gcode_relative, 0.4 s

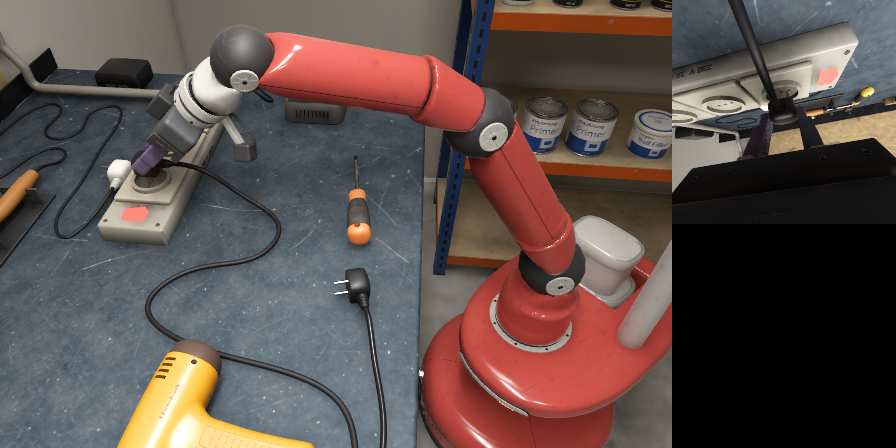R 623 -358 936, 51 -51 -69, 71 71 0, 34. Camera 771 292 1386, -42 -58 -70, -80 61 -2

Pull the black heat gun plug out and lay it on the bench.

G91 G1 X0.5 Y0.2 Z7.4 A0.0 B0.0 C0.0 S0.4
